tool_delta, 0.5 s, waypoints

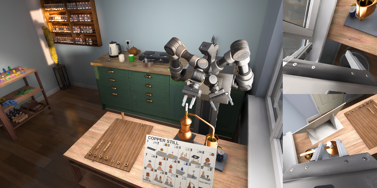R 249 701 1006, -40 77 -50, -79 0 62, 41. L 526 782 1088, 40 80 -45, -78 55 29, 110. Base. Camera 1079, -4 51 86, 100 7 0

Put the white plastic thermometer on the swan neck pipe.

R514519447499500501499 L501500499500500500500 B500500500
